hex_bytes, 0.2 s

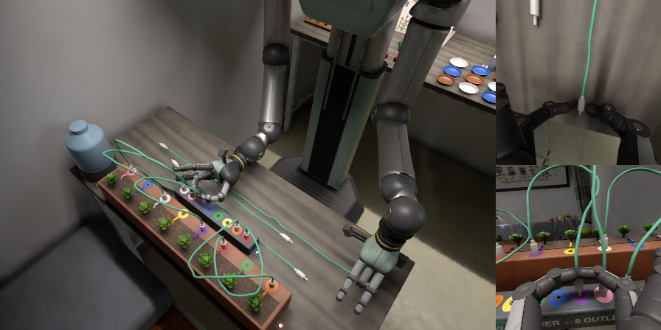R -141 772 536, -68 4 -74, -74 -1 68, 0, tips 0 -10 128, 23 103 128, 0 6 131, -23 103 128. L 292 815 324, -12 98 -15, 61 19 77, 18, tips 0 19 129, 23 -103 129, 0 -17 130, -23 -103 129. Base. Camera 855, 0 76 64, 100 0 0

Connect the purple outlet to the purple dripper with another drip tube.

7C5802820800800800FFF800800800800800800800800800800800800800800800800800800DCA800800800800800800800800800800800800800800800
